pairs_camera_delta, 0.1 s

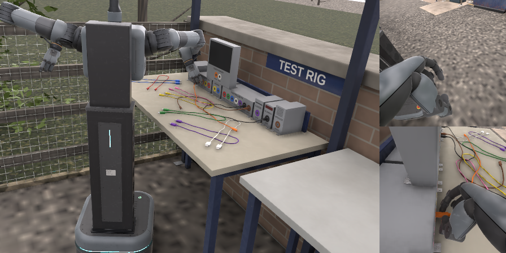R 71 -289 2328, 36 71 61, 17 59 -79, 0, tips 13 36 107, 25 55 110, 6 45 63, -14 43 56. L -822 -311 1962, -53 76 37, -22 -55 81, 19, tips 17 -22 108, 26 -70 109, 6 -44 75, -13 -40 67. Base. Camera 1568, 7 -91 -41

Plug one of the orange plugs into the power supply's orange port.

R: position x=-1 y=+0 z=+0 grip=+1 thumb thumb_x=+6 thumb_y=+9 thumb_z=-4 index index_x=-1 index_y=-11 index_z=-8 middle middle_x=+0 middle_y=+0 middle_z=+1 ring ring_x=+0 ring_y=+0 ring_z=+1 | L: position x=+1 y=+0 z=+0 grip=+1 thumb thumb_x=+0 thumb_y=+0 thumb_z=+0 index index_x=+0 index_y=+0 index_z=+0 middle middle_x=+0 middle_y=+0 middle_z=+0 ring ring_x=+0 ring_y=+0 ring_z=+0 | base forward=+0 left=+0 turn_left=+0.0
